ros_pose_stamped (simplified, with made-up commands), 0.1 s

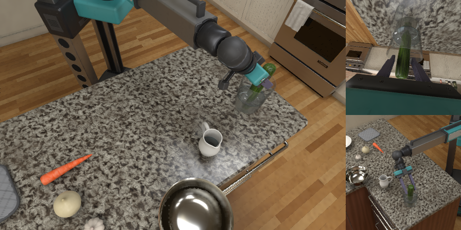R 847 -377 152, 51 50 -70, -71 71 -1, 59. Camera 688 -953 683, -15 52 -84, 95 31 2
pose: {position: {x: 0.8466, y: -0.3771, z: 0.1521}, orientation: {x: -0.354, y: 0.851, z: 0.142, w: 0.360}}
gripper: {position: 0.0586}

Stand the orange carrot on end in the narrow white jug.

pose: {position: {x: 0.8362, y: -0.3864, z: 0.1673}, orientation: {x: -0.354, y: 0.851, z: 0.142, w: 0.361}}
